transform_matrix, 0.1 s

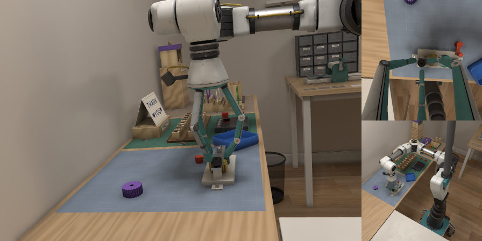R 441 152 70, 0 0 -100, -42 -91 0, 35, tips 0 -24 199, 21 12 199, -21 12 199. Camera 339 811 311, 24 -94 -23, -97 -22 -12
matrix: 0.910 -0.415 -0.002 0.441 -0.415 -0.910 -0.002 0.152 -0.001 0.003 -1.000 0.070; gripper: 0.035; thumb: 0.000 -0.024 0.199; index: 0.021 0.012 0.199; middle: -0.021 0.012 0.199

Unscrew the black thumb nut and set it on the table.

matrix: 0.878 -0.479 -0.003 0.440 -0.479 -0.878 -0.001 0.152 -0.003 0.002 -1.000 0.055; gripper: 0.034; thumb: 0.000 -0.022 0.199; index: 0.019 0.011 0.199; middle: -0.019 0.011 0.199
